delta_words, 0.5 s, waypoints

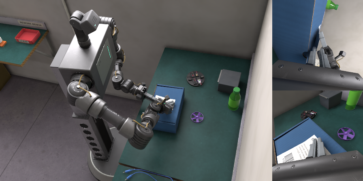R 33 1546 1111, 58 56 59, 72 0 -70, 3. L -80 1539 1142, 84 13 -53, 14 -99 -4, 12. Base. Camera 1664, -10 78 62, 99 13 0

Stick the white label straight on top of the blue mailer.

R left 31 up 10 away 7 tipaway 0 open 4 L left 50 up 14 away 37 tipaway 0 close 1 B500500500
